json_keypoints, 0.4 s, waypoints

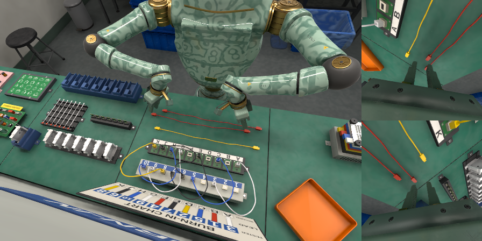R 377 -232 103, 15 -31 -94, 90 -35 26, 26. L 371 184 101, 11 36 -93, -93 -29 -22, 26. Base. Camera 812 88 818, -47 -21 -86, -26 96 -9
{"right": {"points": [358.5, -194.6, 216.2, 356.2, -223.6, 97.5, 397.2, -239.6, 109.4]}, "left": {"points": [357.6, 140.9, 211.8, 349.6, 177.6, 95.6, 392.1, 190.6, 105.7]}, "base": [0.0, 0.0, 0.000]}

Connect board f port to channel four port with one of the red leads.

{"right": {"points": [359.2, -179.3, 173.2, 338.1, -242.8, 71.0, 383.5, -245.2, 73.3]}, "left": {"points": [355.9, 132.3, 167.1, 334.6, 198.4, 66.6, 380.1, 200.2, 68.5]}}
